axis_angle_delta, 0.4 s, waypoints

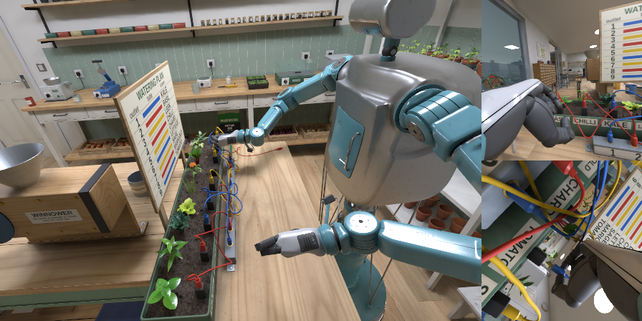R 614 -313 156, 67 -74 -4, 74 67 5, 0, tips 18 35 105, 19 57 107, 7 45 63. L 443 334 170, 63 -43 -65, -76 -50 -41, 12, tips 17 -28 106, 17 -66 108, 6 -44 74. Base. Camera 481 696 652, 1 -84 -54, -100 3 -7

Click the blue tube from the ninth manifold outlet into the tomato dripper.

right position: -0.1 -0.2 -0.3; rotation: 0.52 -0.04 -0.86 0.6; gripper: 0.0; thumb: 0.4 2.4 -1.5; index: 0.5 -2.3 -1.7; middle: 0.0 0.0 0.0
left position: 0.0 0.0 0.0; gripper: 1.2; thumb: 0.0 0.1 0.0; index: 0.0 0.0 0.0; middle: 0.0 0.0 -0.1
